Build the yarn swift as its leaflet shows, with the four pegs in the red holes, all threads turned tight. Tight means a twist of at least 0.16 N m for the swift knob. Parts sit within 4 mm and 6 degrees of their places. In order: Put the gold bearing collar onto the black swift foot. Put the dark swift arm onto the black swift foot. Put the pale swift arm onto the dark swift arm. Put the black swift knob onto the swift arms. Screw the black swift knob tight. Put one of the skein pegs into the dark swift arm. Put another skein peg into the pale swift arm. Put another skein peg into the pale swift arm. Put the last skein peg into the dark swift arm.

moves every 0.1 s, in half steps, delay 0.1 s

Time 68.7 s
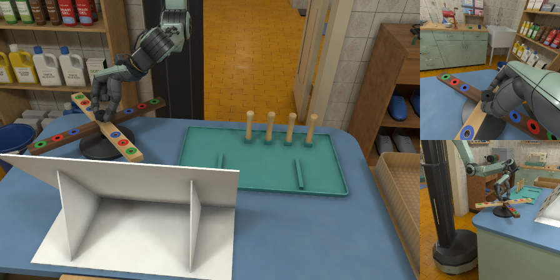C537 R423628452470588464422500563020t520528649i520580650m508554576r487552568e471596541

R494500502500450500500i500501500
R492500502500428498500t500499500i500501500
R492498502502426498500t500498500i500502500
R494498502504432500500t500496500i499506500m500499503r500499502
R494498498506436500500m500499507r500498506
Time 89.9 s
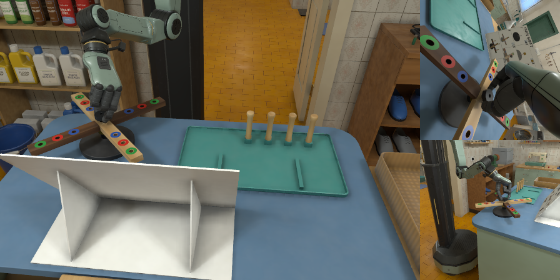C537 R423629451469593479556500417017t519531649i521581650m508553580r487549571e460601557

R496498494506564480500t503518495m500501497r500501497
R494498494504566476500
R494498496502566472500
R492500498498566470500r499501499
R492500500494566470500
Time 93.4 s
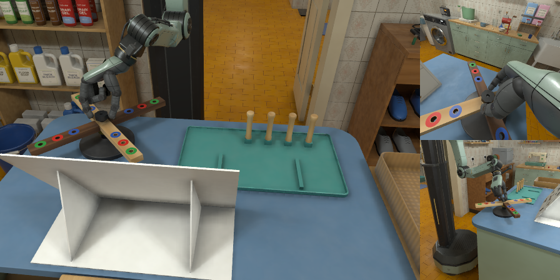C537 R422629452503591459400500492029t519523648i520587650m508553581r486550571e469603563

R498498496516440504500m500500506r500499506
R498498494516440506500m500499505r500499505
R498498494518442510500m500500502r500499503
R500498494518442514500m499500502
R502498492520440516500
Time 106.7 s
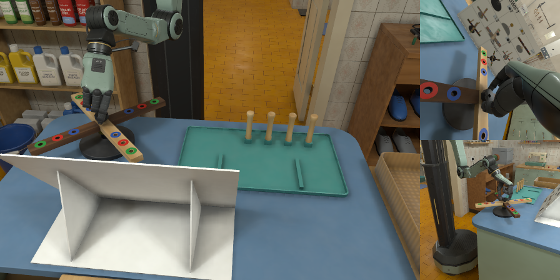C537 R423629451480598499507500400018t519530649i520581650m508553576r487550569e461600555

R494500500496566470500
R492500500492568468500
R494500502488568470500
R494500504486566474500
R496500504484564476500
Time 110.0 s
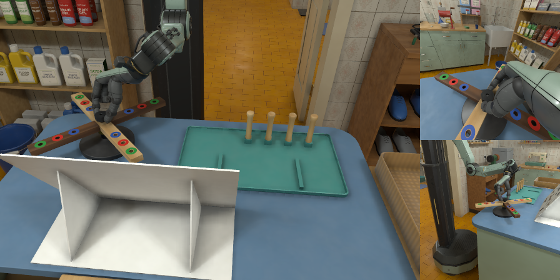C537 R423629452468588465426500567018t520530649i521581650m508554575r487552567e471595539

R494500500500476500500
R494500504500450500500
R492502504502426500500t501500500i500501500
R492500506502424500500t500497500i500503500
R494498504504432500500t499494500i499506500m500499505r500498504
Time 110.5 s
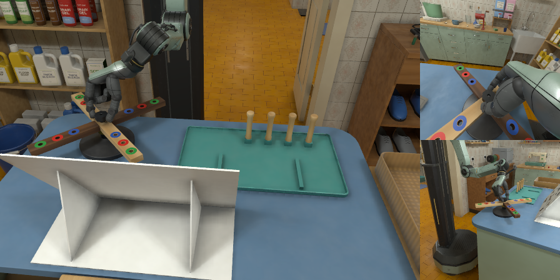C537 R422629452487589457404500529022t520527649i521583650m508554575r487552567e470600552

R494498500508438500500m500498508r500498506
R494500496510440500500t500498500m500499510r500499507
R496500496512440502500t500501500m500500508r500499507
R496498498514442504500m499501505r500499506
R496498496516442506500m499501503r500499504
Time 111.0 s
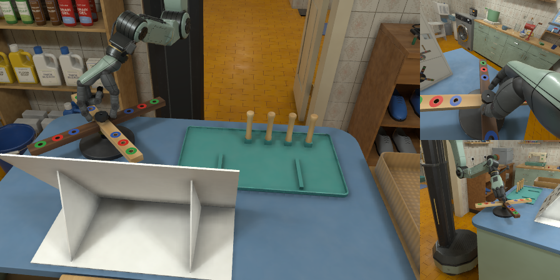C537 R422629452510593465404499470028t519523649i520588650m508552587r487549576e468603563

R498498494518440510500m500500502
R502498494520440514500r500500501
R502498492520440516500m500500501
R502500494518440520500
R504498496516436524500
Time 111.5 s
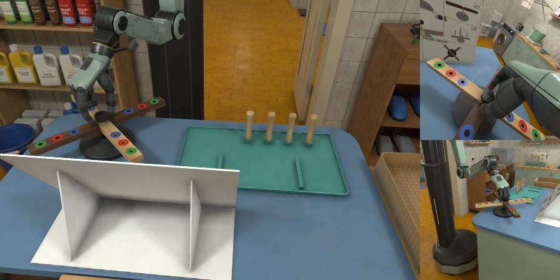C537 R422629451511599491436500423028t519524649i520589650m508552589r487549579e464601558

R506498498516434528500
R506500498512434530500
R508502500508434530500
R508502502504434530500
R506500504500434528500
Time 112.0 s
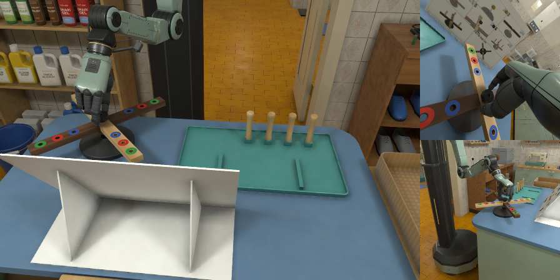C537 R423629451484599500495500400028t519524649i520589650m508552589r487549579e462600555

R504500504496436524500
R504502504494438522500
R502502506492438520500
R500502506492436516500
R498502506492436512500
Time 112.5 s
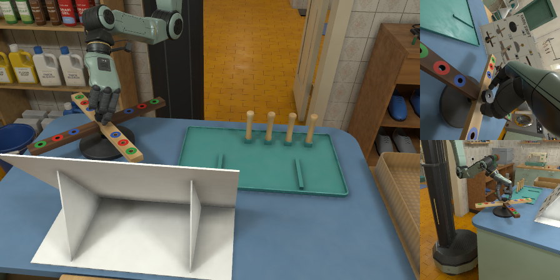C537 R423629451467592479554500416028t519524649i520589650m508552590r487549579e461601558

R496502506492434508500
R494502506494430504500
R492500506496426502500
R492500504498422500500
R492500502502418500500
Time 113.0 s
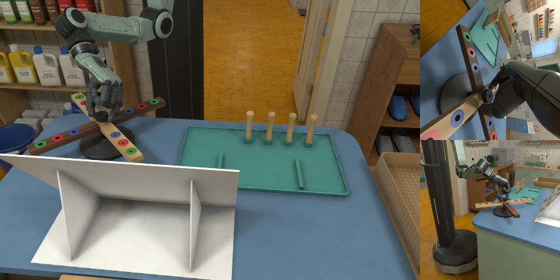C537 R423629452485588455595501469028t519524649i520589650m508552590r487549579e452598552

R492500500504426498500
R494498500504458498500
hold
hold
hold
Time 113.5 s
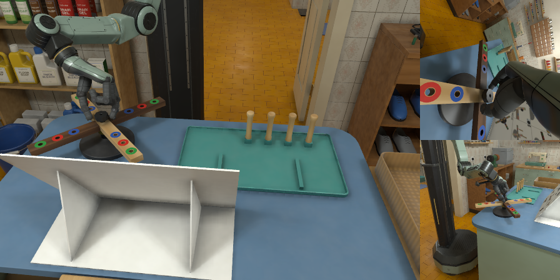C537 R422629452505588453599500511028t519524649i520589650m508552590r487549579e441589539

hold
R500502498t500501500i499498500
Rt500505500i500495500
Rt500508500i500491500
R502498500500504500500t500510500i501493500
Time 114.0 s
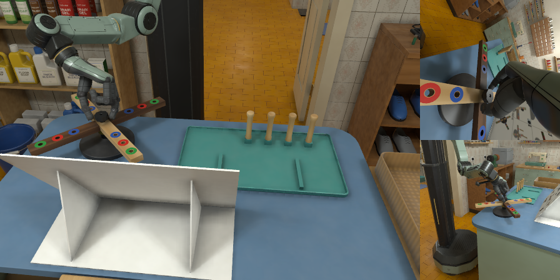C537 R422629452505589454599500511023t519527649i520586650m508552590r487549579e441589538

R502500500500512500500t500504500i501493500
R502500500498526500500t501504499i501493499
R506500500500552500500t502512497i502485496m500500497r500500497
R508502498500576500500t502521494i503477493m500500496
R508500496500580500500t502522493i503476492r500500496
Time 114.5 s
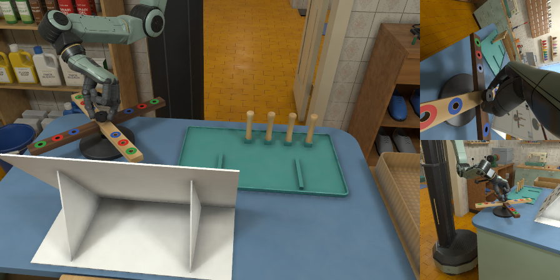C537 R423629452487589456596500472017t520530649i521581650m508552587r487549577e449596548

R506500496502578500500t502524493i503475492m500500496r500500497
R504500494504574496500m500500496r500500497
R502498494506568492500m500500496r500500497
R500498494508564490500m500500496r500501497
R498498494508564488500
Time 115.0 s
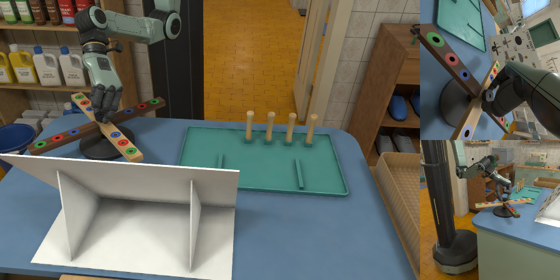C537 R423629451469592479556500417017t520531648i520580650m508553581r487549572e460601557

R496498494508564482500m500500496r500501497
R496498494506564478500
R494498496504564476500m500501497r500501497
R494498498502564474500
R492498498498566472500
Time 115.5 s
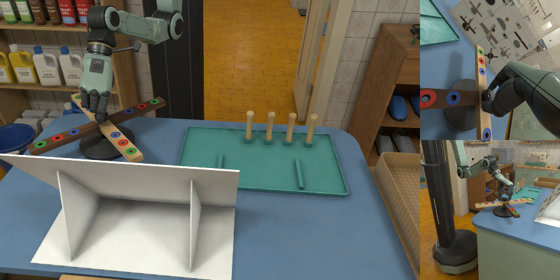C537 R423629451484599500497500400017t520531649i520580650m508553576r487551568e462600555

R492498500494566470500
R492498502490566470500
R492500504486564472500
R494500506482564476500
R496500506482562478500
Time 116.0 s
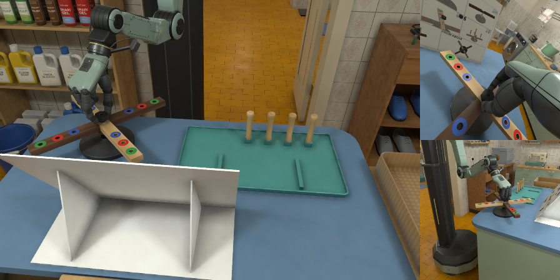C537 R422629451510599491438499421017t520530649i520580650m508554576r487551568e463601558

R498500506480560480500
R500502506480560486500
R500502506482558490500
R502500504482558492500
R504502504484558494500
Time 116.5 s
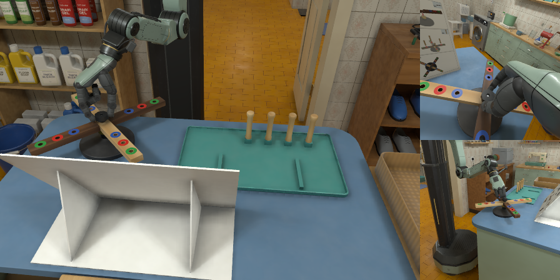C537 R422629452513594468407500462018t519530649i520580650m508554576r487551568e467602563

R504502504486558498500
R504502502488558500500
R504500502490542500500
R500500502496518500500t506524494i504477493r500501499
hold
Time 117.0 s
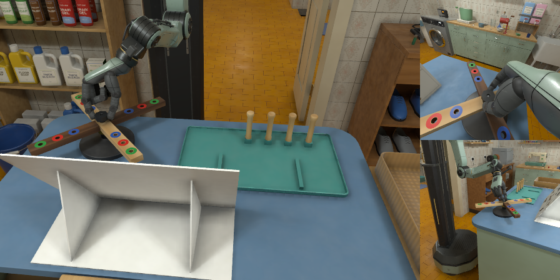C537 R422629452496589455400499508017t516530648i520580650m508554576r487551568e470602562

hold
R500500500500502500500
R500500500500512500500t508524494
R502500500498522500500
R502500500498526500500
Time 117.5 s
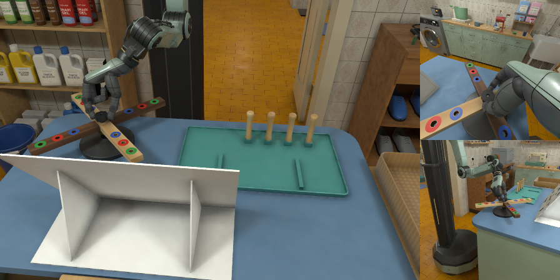C537 R422629452494589455401500514017t517530648i521580650m508554576r487552567e470602560

R502500500498526500500
R502500498498526502500
R502500498500526502500
R502500500500526500500t510525494
R500500498500526500500
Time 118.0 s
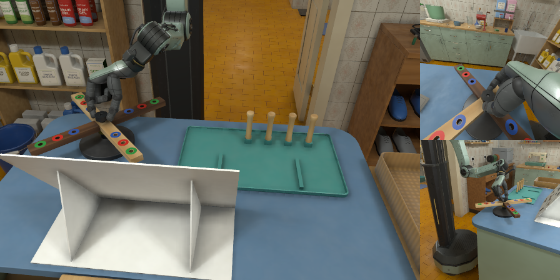C537 R423629452482588456407500537017t516530648i522580650m508554576r487552567e471600554

R502500498502526500500
R502500498502526500500t512525494
R500502496500526500500
R498502494500524500500
R498502494500516500500t513524493i502477493
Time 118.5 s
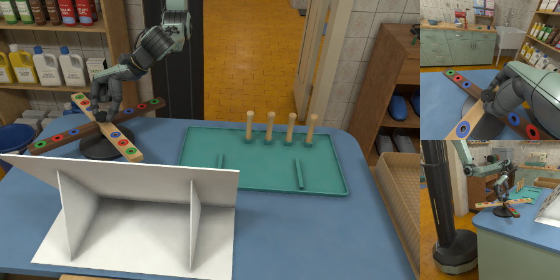C537 R423629453473588461418500557017t515531648i521580650m508554576r487552567e471598545

R496502496
Rt515524494
hold
R498500498500500500500t516525493i503478493
hold
hold
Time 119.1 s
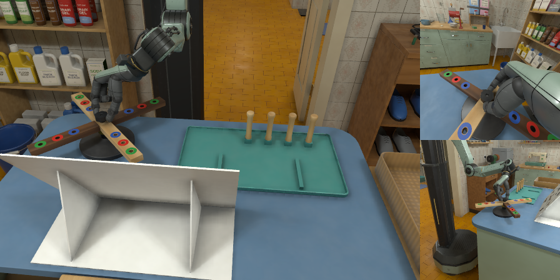C537 R423629453472588463420500560017t515531648i520580650m508554576r487552567e471597543

R498500498
Rt513521495i502481495
R496500496t506509498i501492498
R494500494500504500500t499500500i500501500
Rt500499500
Ri500501500
R498502498t501500500
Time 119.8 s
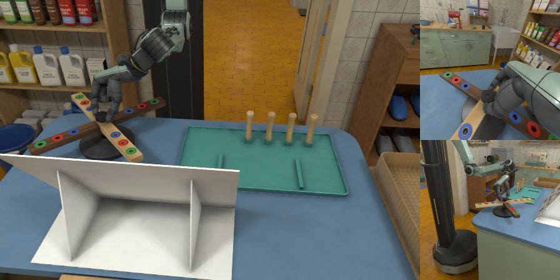C537 R423629452471588463421499561020t515528648i520582650m508554576r487552567e471596542

Rt501499500i500502500
Rt502495500i499506500m500499503r500499502
Rt503495500m500499507r500497507
Rt504497500m500498509r500497509
Rt502501500m500500507r500498508
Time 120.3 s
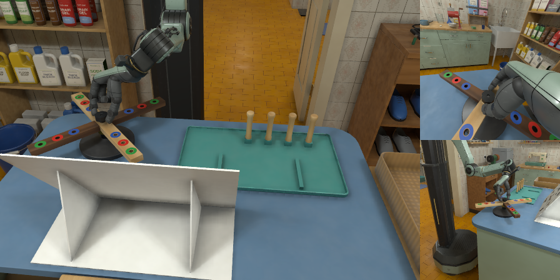C537 R423629452471588463421500561027t517523648i519587651m508552581r487549572e471596542

Rt501502500i500500499m500500503r500500505
R500498500m500500503r500500503
Ri500499500m500500503r500500502
R500496500
R500482500m500501502r500500501
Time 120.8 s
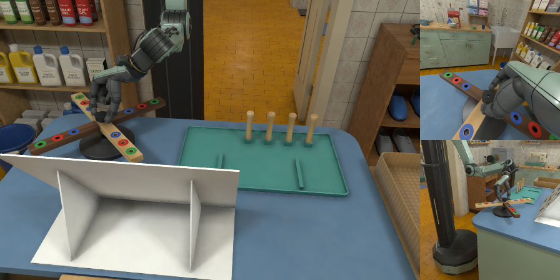C537 R423629452471588463421500561026t519525648i519588650m508552587r487548579e471596542

R504464500
R530460498502490498500
R564468499506476496500
R586476497510464494500
R596480497512458494500
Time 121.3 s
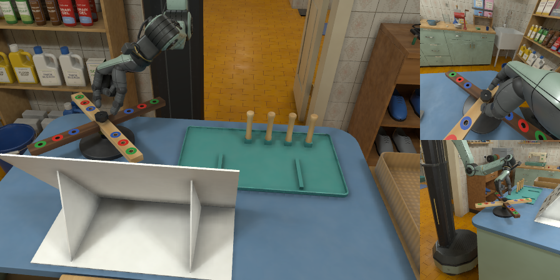C537 R433621452478590463414500551026t519525648i519587650m508552589r487548580e474597543

R596486497514454494500
R588488495514454494500
R582488495514454496500
R582490495514454498500
R580490497514454498500
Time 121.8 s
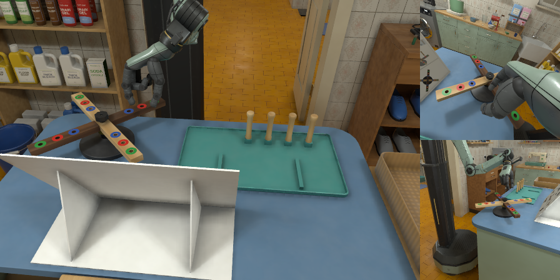C537 R456617451495595469401499514026t519525648i519587650m508552589r487548580e479598547

R578490497514454498500
R576490497514454500500
R574492499512454502500
R576492499512454502500
R578492499514454504500
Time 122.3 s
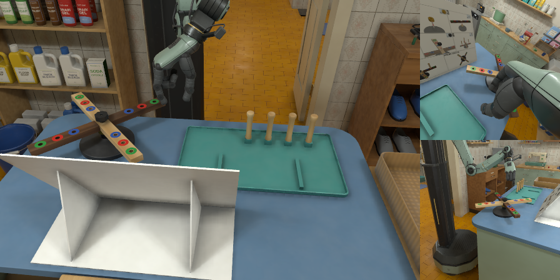C537 R478615451505598482405499470026t519525648i519587650m508552589r487548580e483598548

R580490499512454506500
R582492499512454506500
R584492499512454506500
R588492501510454508500
R592496503508454508500
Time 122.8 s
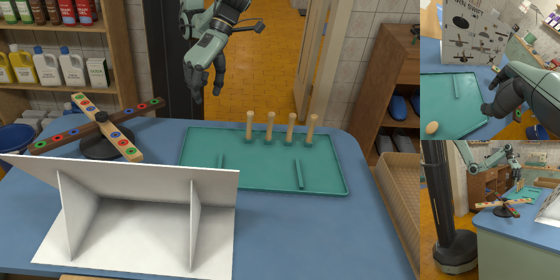C537 R501612451503600496427500431026t519525648i519587650m508552589r487548580e489597546

R598500503508456508500
R594510503506460508500
R584524503506466508500
R556532501504476506500
R526536500500486502500
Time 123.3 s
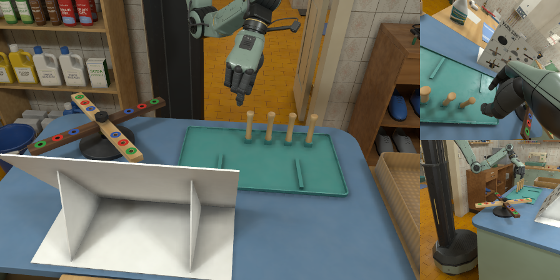C537 R528615452492600504462500407026t519525648i519587650m508552589r487548580e497595545

R506526502500494500500
R498510500500498498500
hold
hold
hold
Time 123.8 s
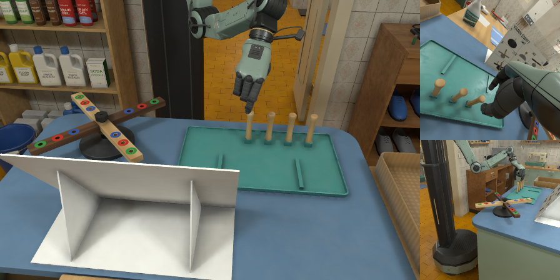C537 R530620452491600503467500406026t519525648i519587650m508552589r487548580e497595546

hold
hold
R500498502
hold
hold
R500518500i500498500
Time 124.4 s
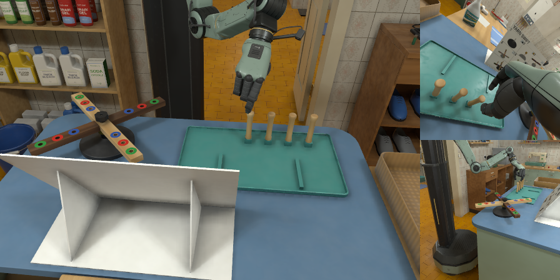C537 R530620452492600503467500406026t519525648i519587650m508552589r487548580e497595546

R500540498t501504500i501494500
R500552500
R500554500t500504500
R500544500t500499500
R498528500t500505499i500493498m500500499r500500499
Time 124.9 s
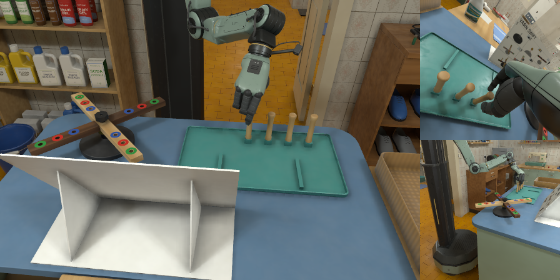C537 R530631452491600504467501406019t520529648i520582650m508552589r487548580e495597549

R498514502t500500501i500499500m500500501r500500501
Rt500501500i500499500m500500501r500500501
Rt501506499i501495499m500500499r500500498
Rt500501500i500502500m499500500r500500499
Rt500500501i500501500
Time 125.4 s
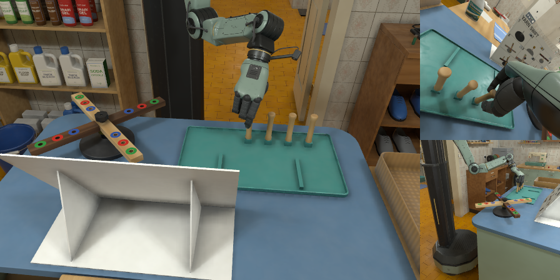C537 R530634452492600503467500406012t520533648i521577649m508552589r487548579e494597550

Rt500502501i500498501m500500501r500500501
Rt499507500i500493501
Rt500507500i501491501
Rt500506500i501495500
Rt500505500i500496500
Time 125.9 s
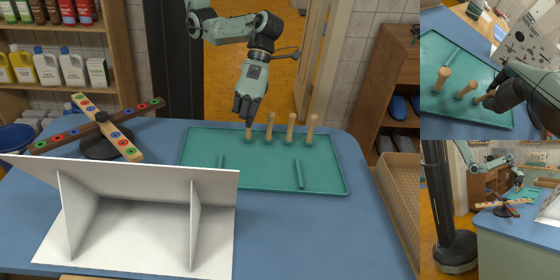C537 R530634452492600503467500406005t520538649i521572651m508552590r487548579e494597550

Rt500502499i500495499
Rt500505498i501491497m500500498r500500499
Rt501509497i502488496m500499496r500500496
Rt501511497
Rt501512497m500500496r500500496
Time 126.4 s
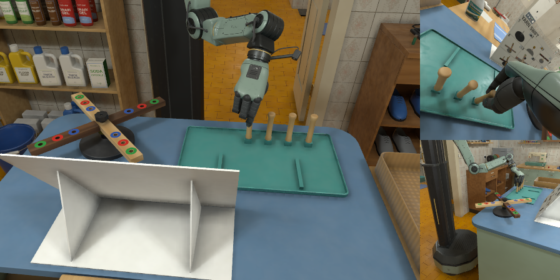C537 R530634452492600503467500406003t519539649i522569650m508552587r487548577e494597550

R500496500i502490497m500500496r500500497
R500486500m500500496r500500497
R498474498m500500496r500501497
R488462498500498500500
R472454496500496500500i501489496m500500496r500501497
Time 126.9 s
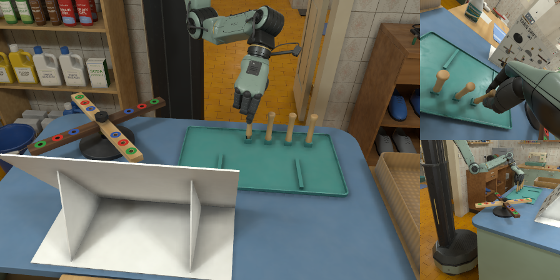C537 R529630452492600503467500406002t519540649i522569651m508552581r487549572e495597549

R440458489500492500500
R408466483500488500500m500501497r500501497
R390472478500484500500
R384476478500482500500
R382480478500480502500t502511497m500501499r500501499
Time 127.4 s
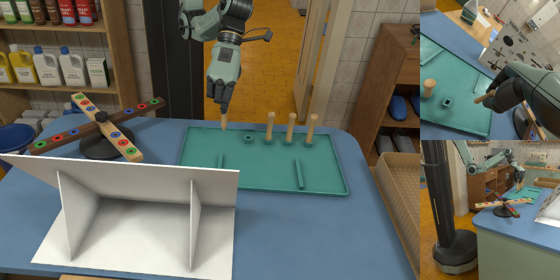C537 R504619447492600502480500402003t519540649i521569650m508553577r487551568e484599550

R382482478498480502500
R382484478498480500500
R382486478500478500500
R382484478498478502500
R382484478498478502500
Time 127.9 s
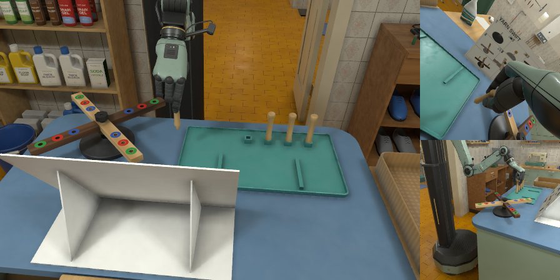C537 R474615442491600500499500400003t520540649i521569650m508554576r487551567e475599548

R382484480500478500500
R382484480500478500500
R380480480498478502500
R380480482498478502500
R382480482500478500500
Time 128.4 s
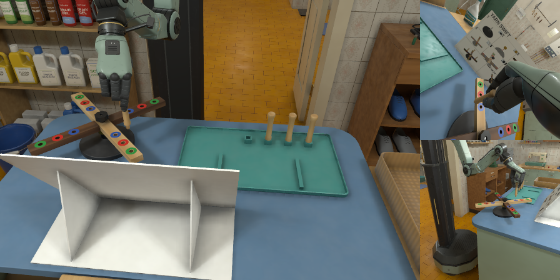C537 R438610436491600496523498403003t520540649i521569650m508554576r487551567e457593538

R382478482500480500500
R382478482498482500500
R384482484500484500500
R394490486500486500500
R410500489498490502500
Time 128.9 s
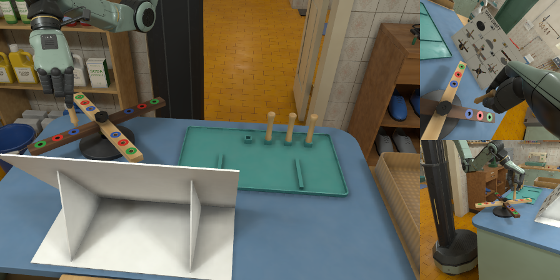C537 R408605432493600495538498408003t520539649i521569650m508554576r487551567e441583528

R444516493498494502500
R476526498
R494518500
R500506500500500502500
hold
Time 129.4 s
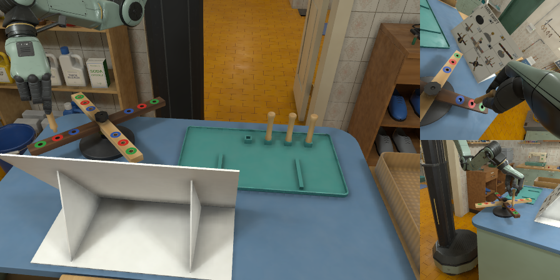C537 R397609430493600494542498409003t520539649i521569650m508554576r487551567e433577525

hold
R500512502
R500526502
R500524502
R500516500
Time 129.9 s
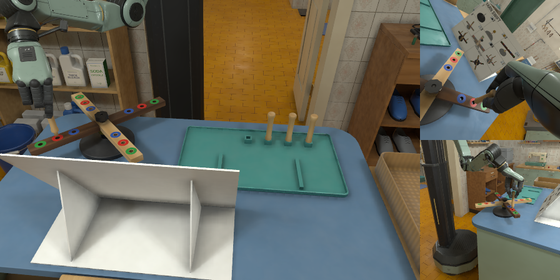C537 R397613431492600494543498409003t520539649i521569650m508554576r487551567e433578526

R500516500500498498500
R500514502
R500506500500500500500
hold
R502500500
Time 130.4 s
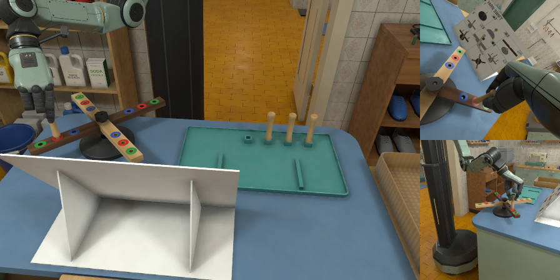C537 R397616431493600495543498410003t520540649i521569650m508554576r487551567e433578527

hold
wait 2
R500504500
R500510500
R500512500
R500510502
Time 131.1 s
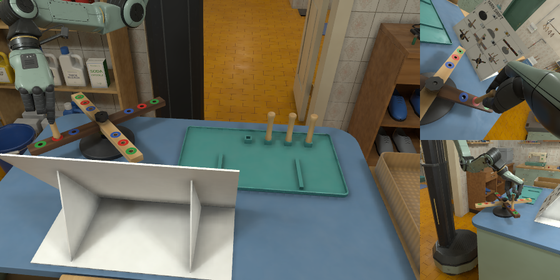C537 R397617431493600495543498410003t520539649i521569650m508554576r487551567e433579527

hold
R500500500
hold
hold
hold
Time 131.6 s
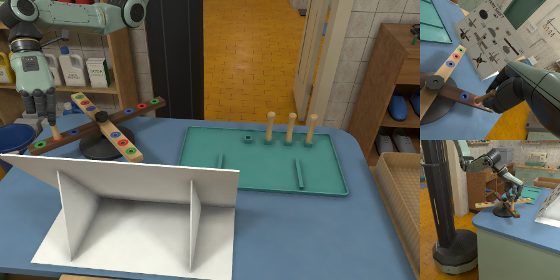C537 R397618431493600495543498410003t520540649i521569650m508554576r487551567e433579527

Rt501508498i501493498
Rt500502499i500498499
Rt500499500i500501500
R500498500
Rt500499500
Rt500499500i500501500
Rt500497500i499503500
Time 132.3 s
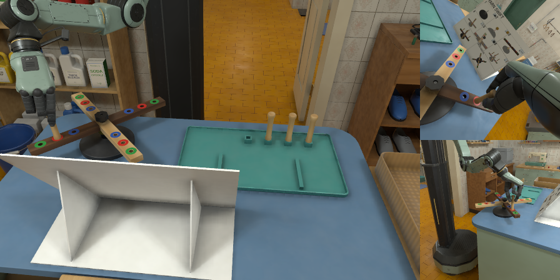C537 R397618431493600495543498410006t519537649i521571650m508554576r487551567e433579527

Rt501493500i499509500m500500502r500498504
Ri499509500m500500505r500497507
Rt500496500m500497507r500498509
Rm500499508r500499507
Rm500501505r500500505
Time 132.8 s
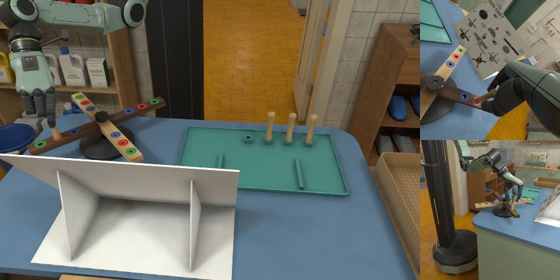C537 R397618431493600495543498410017t520531649i520580650m508553581r487548574e433579527

Rm500501504
Rt500501500
R500494500m499500502r500500501
R500476500m499500502
R506454500m500500502
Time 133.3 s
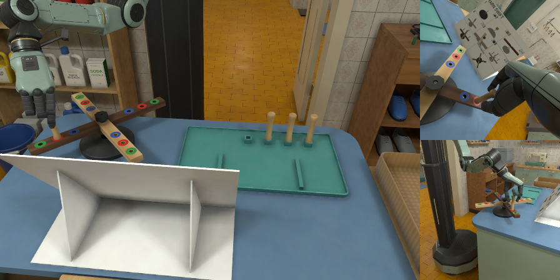C537 R397617431493600495543498410017t520531649i520581650m508553588r487548579e433578527

R520440502500498500500
R542440505500496502500m500500501
R580466509500492502500
R612494512500490502500
R622510514500488502500
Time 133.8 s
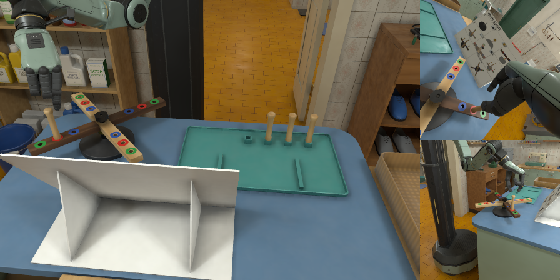C537 R410605432492599493547498412016t520531649i520581650m508552589r487548580e441583528

R622516514500486502500
R622520514498484502500
R620522514498484502500
R618522514500484502500
R620522512498484504500
